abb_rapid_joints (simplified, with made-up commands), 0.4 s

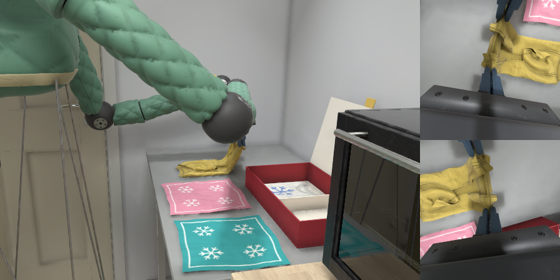R joints 48 10 -74 85 41 -80 -16, 735 192 125, 19 15 -97, 98 -9 18, 4. L joints 14 22 -7 97 43 -95 -84, 748 310 124, 14 -34 -93, -98 10 -18, 2. Torso joints 938. Base. Camera 199 -1071 506, 30 92 -26, 95 -31 1
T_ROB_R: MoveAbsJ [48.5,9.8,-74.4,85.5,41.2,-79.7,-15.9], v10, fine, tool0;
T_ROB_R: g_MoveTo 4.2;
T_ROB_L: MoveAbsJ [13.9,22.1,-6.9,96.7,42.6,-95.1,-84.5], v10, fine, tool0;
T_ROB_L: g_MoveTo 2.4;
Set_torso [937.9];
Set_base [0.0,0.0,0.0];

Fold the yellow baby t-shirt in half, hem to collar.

T_ROB_R: MoveAbsJ [47.2,11.2,-76.1,92.9,36.3,-82.2,-10.7], v150, fine, tool0;
T_ROB_R: g_MoveTo 4.4;
T_ROB_L: MoveAbsJ [8.1,23.1,-4.2,104.7,42.8,-94.0,-84.0], v150, fine, tool0;
T_ROB_L: g_MoveTo 3.1;
Set_base [0.0,-0.2,0.0];
